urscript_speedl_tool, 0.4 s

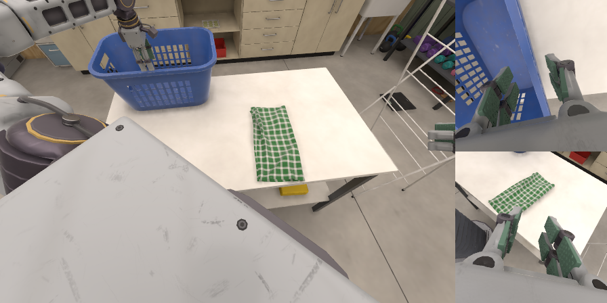R 536 363 272, -49 68 55, 81 13 57, 40. L -330 428 707, -2 99 15, 13 15 -98, 56. Camera 747, 0 85 53, 100 0 0

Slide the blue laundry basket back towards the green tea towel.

speedl(in_tool([0.000, 0.000, 0.000, 0.00, 0.00, 0.00]), a=5) # right
rq_move(163) # right
speedl(in_tool([0.000, 0.005, 0.119, 0.00, 0.00, 0.00]), a=5) # left
rq_move(127) # left
